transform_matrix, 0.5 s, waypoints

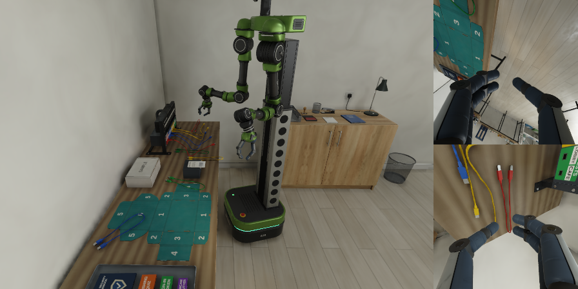R 347 -502 946, 31 -36 -88, 85 -31 43, 23, tips 0 -20 145, 12 20 146, -12 19 146. L 283 435 1016, 33 34 -88, -94 6 -33, 22, tips 0 20 146, 12 -19 147, -12 -19 147. Base. Camera 710 1531 1706, -21 -86 -46, -97 24 -1
right matrix: 0.429 0.848 0.310 0.347 0.880 -0.315 -0.357 -0.502 -0.205 0.426 -0.881 0.946; gripper: 0.023; thumb: 0.000 -0.020 0.145; index: 0.012 0.020 0.146; middle: -0.012 0.019 0.146
left matrix: 0.060 -0.942 0.331 0.283 -0.940 0.059 0.337 0.435 -0.337 -0.331 -0.882 1.016; gripper: 0.022; thumb: 0.000 0.020 0.146; index: 0.012 -0.019 0.147; middle: -0.012 -0.019 0.147
base: 0.000 0.000 0.000

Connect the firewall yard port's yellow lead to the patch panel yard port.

right matrix: 0.430 0.847 0.313 0.344 0.881 -0.319 -0.349 -0.513 -0.195 0.426 -0.883 0.941; index: 0.012 0.020 0.147
left matrix: 0.061 -0.941 0.333 0.280 -0.936 0.062 0.346 0.424 -0.347 -0.333 -0.877 1.022
base: -0.030 -0.106 -0.006
